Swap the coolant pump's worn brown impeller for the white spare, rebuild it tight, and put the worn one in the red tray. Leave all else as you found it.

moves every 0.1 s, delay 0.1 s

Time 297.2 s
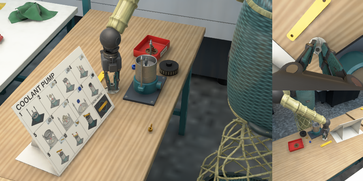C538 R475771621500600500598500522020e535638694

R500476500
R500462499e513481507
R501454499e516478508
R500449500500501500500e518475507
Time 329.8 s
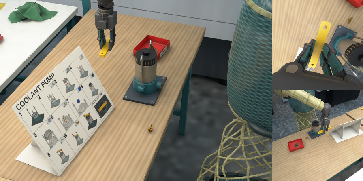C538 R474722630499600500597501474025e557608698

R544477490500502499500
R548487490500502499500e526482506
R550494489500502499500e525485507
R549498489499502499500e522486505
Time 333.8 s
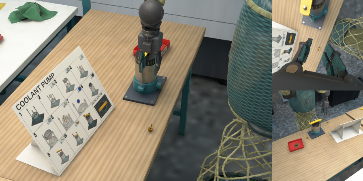C538 R515724575500600501595500469044e550590660

R502544468e470515455
R502546472e471518455
R501547473e472520455
R501547475e474523455
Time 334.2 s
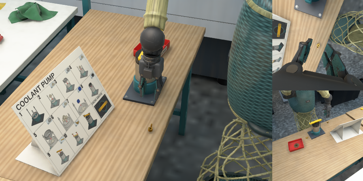C538 R516744562500600501595500469044e537597640

R501547477e478523456
R501541483e483521462
R501531492e488516474
R499519498e493509486
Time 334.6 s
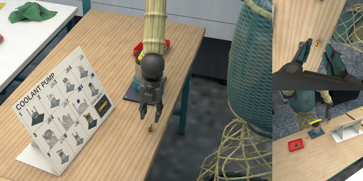C538 R516761554500600500595500469044e529606625

hold
R500502500
hold
hold
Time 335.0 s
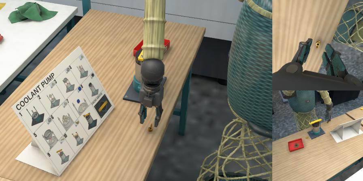C538 R516764554500600500595500469044e528608623

R500510500
R501520500e493512489
R501523500e489518496
R500520500e486523506
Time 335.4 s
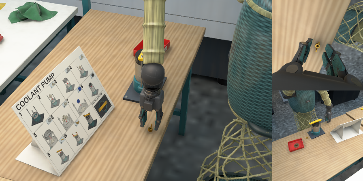C538 R516770554500600500595500469044e525612621

R500515501e488520509
R500508500e493514508
R500503500e497507505
hold
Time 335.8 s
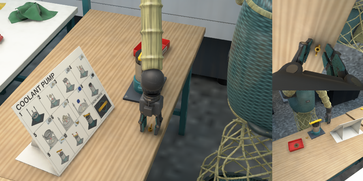C538 R516775554500600500595500468044e521619624

hold
R500500500500500500460
R500500499500500500460
R500499499500500500460
R500499500500500500472
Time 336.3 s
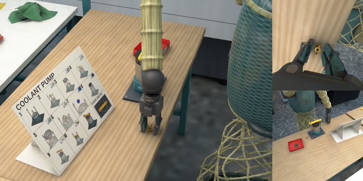C538 R516775554500600500595500469015e521619624

hold
hold
hold
hold
R500489500
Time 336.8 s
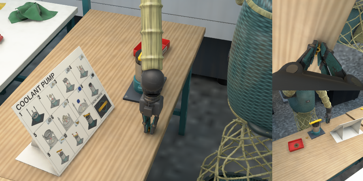C538 R516775554500600500595500468012e521619624

R500477500
R500464503500498500500e512480523
R500456507500496500500e514479533
R498452512500493499500e517479540
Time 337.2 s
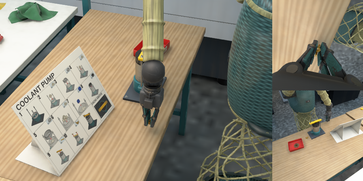C538 R516760556499600500596501471012e527610633

R497454517500489499500e518482544
R497455521500487499500e519485547
R496455523501486499500e520487547
R496456523501486499500e521489546
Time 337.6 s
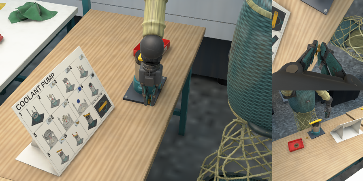C538 R514740564500600500599500489012e535603652

R496456523500486500500e523491545
R496458525500485500500e524493544
R495460529501484499500e524497545
R494468536501484499500e524502547
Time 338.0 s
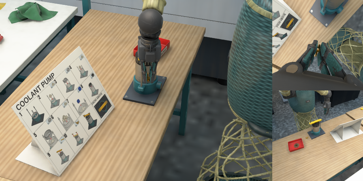C538 R513722576499600500599501512012e546600672

R492477543501484499500e524506548
R492487547500484499500e523511548
R493495548500485499500e521515545
R493500544501487500500e519516539
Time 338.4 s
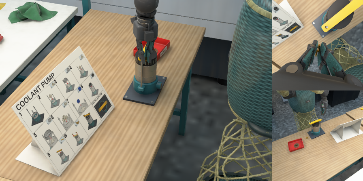C538 R509715595500600499594500535012e556604693

R493504538501489500500
R496510525501493500500
R498513512501496500500
R499509504
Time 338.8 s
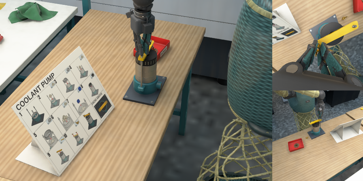C538 R507718607500600500589500546012e560609702

hold
R500500500
hold
R500501499
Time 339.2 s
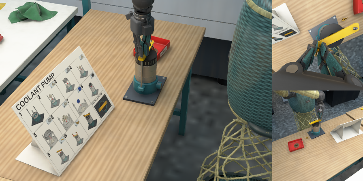C538 R507719607500600500589500546012e560609702

R500503499
R500505499
R500506500
R500505500500504500500
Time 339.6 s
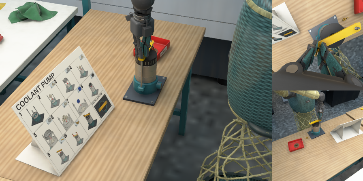C538 R507721607500600500589500546012e559610702

R500503499500523500500e499494495
R500503499500543500500
R500503499500553500500e504478482
R500503499500555500500
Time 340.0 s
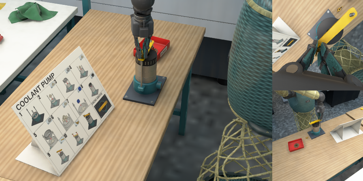C538 R507721607500600500600500494012e560604697

R500503499500555501500e505475477
R500503499500556501500
R500503499500557500500e505472471
R501502499500558500500e506472467
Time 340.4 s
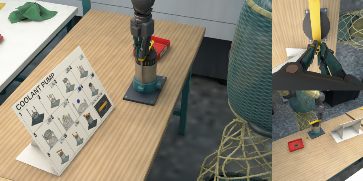C538 R507721607500600500563500422012e563592687

R501502499500558500500e507471463
R501502499501559500500e507471458
R501502499501560500500
R501502499500560501500e508472451
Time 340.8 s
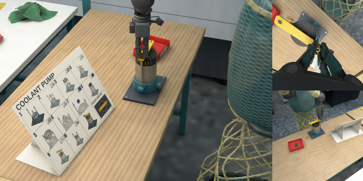C538 R507721607500600500481500402012e567580670

R501501499501561501500
R501501499501561500500e509476445
R501501499501549500500
R501501500501526500500
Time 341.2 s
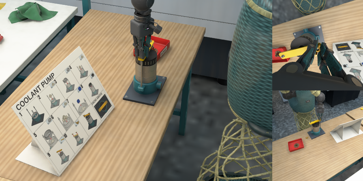C538 R507722607500600500414500449012e570571650

hold
R501501500500501500500
hold
R501501499500500500532
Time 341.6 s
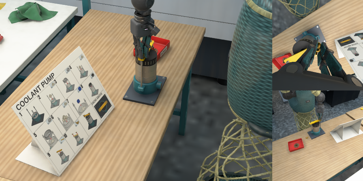C538 R507722607500600500411500454012e571570648

hold
hold
hold
hold
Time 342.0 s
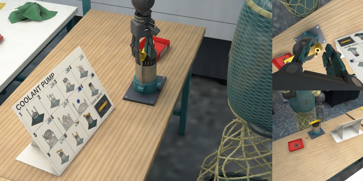C538 R507722607500600500411500454044e570570648

hold
R498498506500499500500
R494495519500495500500
R493495526500492500500e504504529
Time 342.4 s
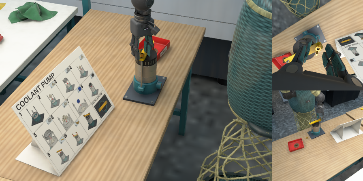C538 R506721610500600500413500451044e571570651

R497497523500491500500e504505527
R503500517501491500500e505503520
R511500514501491500500e509501516
R515500511500491500500
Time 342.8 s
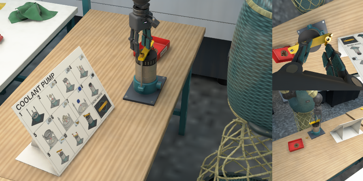C538 R507720619500600500420500440044e574572662

R515500507500491500500
R515500498500491500500
R516500486500491500500
R520500479501491499500
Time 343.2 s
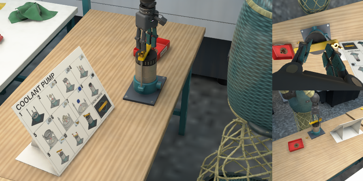C538 R514720618500600500429499430044e577571664

R522500479501491499500e503495492
R519500482500491500500
R509500486499491500500
R500500486499491500500
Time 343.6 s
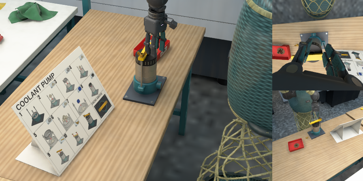C538 R521720611500600500439500421043e578569660

R491500483500491499500
R486500484500491499500
R484500491500491500500e486510506
R481500500500491500500
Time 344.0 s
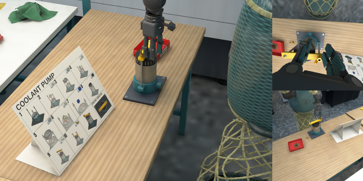C538 R516720605500600501450501413043e573572660

R476501509499491500500
R471501514499491500500
R468501514500491501500e488516519
R473501512500491501500
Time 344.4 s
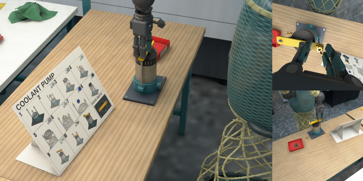C538 R504720610500600500463500407044e567579669

R482500512500492500500
R491500514501492500500
R498499518501491501500
R504500518500491500500
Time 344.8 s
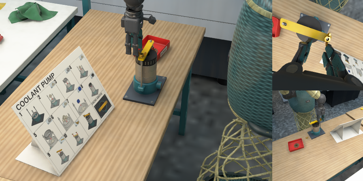C538 R499720616500600500475500403044e567582675

R508500515500491500500e509505520
R513500508500491500500
R522500500500491500500
R528500497501491500500
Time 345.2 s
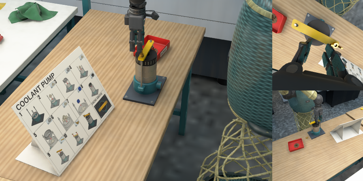C538 R505721620500600500489500401044e571583682

R530500497500491500500e513495506
R526500497500491500500e511498508
R517500495500491499500
R509500489500491499500
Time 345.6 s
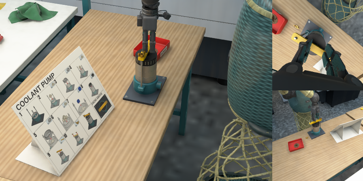C538 R516721619500600500502500400043e576581684

R503500481500491500500
R498500479500491500500
R493500483500491499500
R485500488500491499500
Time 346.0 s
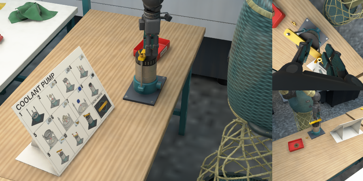C538 R515720611500600501516501401043e571582680

R475501492500491500500e482513502
R469500492499491500500
R467500490499491500500
R471501492500491501500
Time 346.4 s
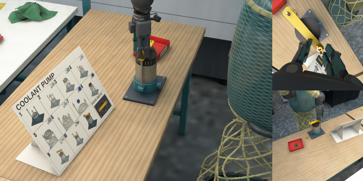C538 R503721608501600500529500404044e563588681

R478501498500491501500
R484500505500491500500e494512509
R487500514500491500500e498512515
R491500518500491501500e502510517
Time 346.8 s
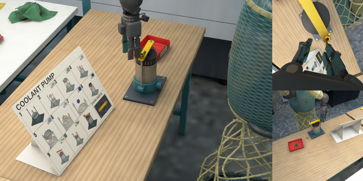C538 R495721609501600500542500409044e559593683

R497500516500492501500
R506500513500492500500
R517500513500491500500
R524500515501491500500
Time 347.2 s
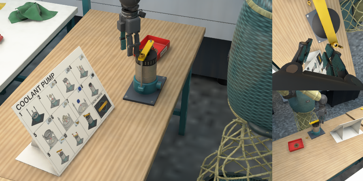C538 R497721615500600499553500416044e563595691

R525500518501491500500e519501521
R522499514500491500500
R517500506500491499500
R514500497500491499500
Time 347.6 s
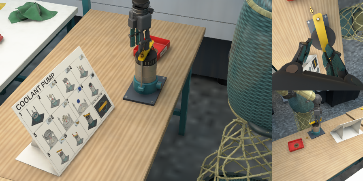C538 R507721621499600500564500424043e570595698

R513500487500491499500
R511500483501491500500
R505500482501491500500
R500500486500492500500
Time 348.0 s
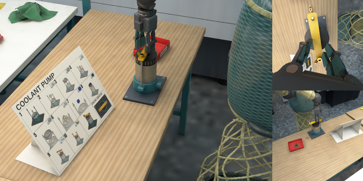C538 R511721616500600501574501433043e569594695

R499500493
R500500498
hold
hold
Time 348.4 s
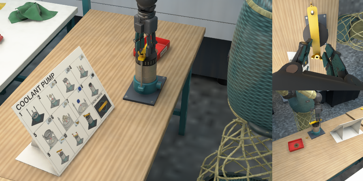C538 R511721614500600500577500436044e568595695

hold
R490500489500496500500e489506495
R482500478500493500500e478508487
R478500471500491500500e475507481
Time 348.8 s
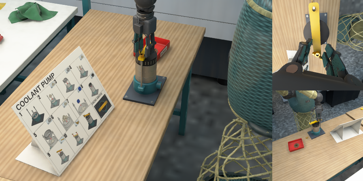C538 R507721610500600500580500440044e563596692

R480500471500491500500e477506481
R484500480500491500500
R485500491499491500500
R483501500499491500500
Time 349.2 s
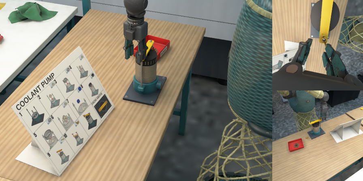C538 R499721601500600500587500452044e555600686

R481501506500491500500
R485500509500491501500
R492500512500491501500e502509513
R502500518500492500500e508508519
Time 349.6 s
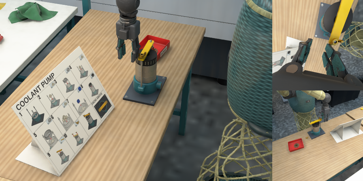C538 R493721604500600500593500464044e554604690

R507500525500491500500e514506524
R509500529500491500500e517506525
R508500527500491500500e517506524
R509500519501491500500e513505518
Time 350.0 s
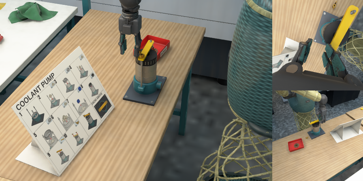C538 R496721616500600499597500477044e561606700

R511500509501491500500
R515500501500491500500
R519500496500491500500
R517500492500491499500
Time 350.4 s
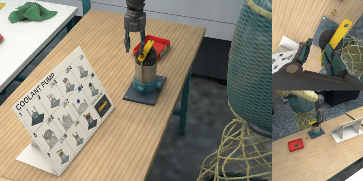C538 R502721617499600500599501490043e564607704

R512500486500491499500
R505500477500491500500
R502500469500491500500e482500481
R502500465500491499500e479501479
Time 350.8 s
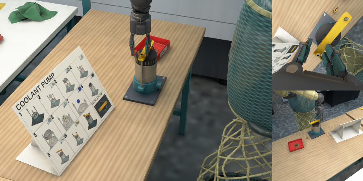C538 R505721609499600500600501504044e560606699

R502500466500491500500e480501479
R498500474500491500500
R494500483499491500500
R487500489499491500500
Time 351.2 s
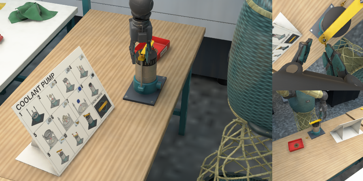C538 R505721597500600500598500517044e553606692

R482500493500492500500
R482500497500492500500
R485500504500491500500
R489500515500491500500e502512515
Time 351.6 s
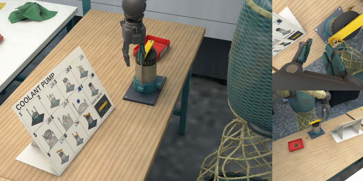C538 R498721596500600500595499530044e549609691

R491500524500491500500
R489501528500491501500
R489501526500491500500
R495500519500491500500
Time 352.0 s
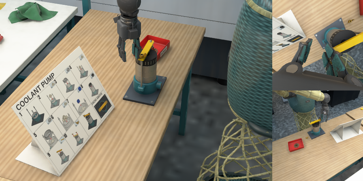C538 R493721607500600500590500543044e553614699

R502500514500491500500
R511500511500491500500e510505514
R518500509500491500500e511504514
R519500504500491500500e509501510
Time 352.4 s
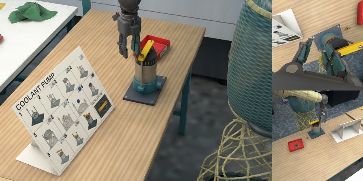C538 R497721612500600499584500555043e557616705

R518500497500491500500e504499502
R518500485501491500500e498498496
R518500478501492500500
R515502486500495499500
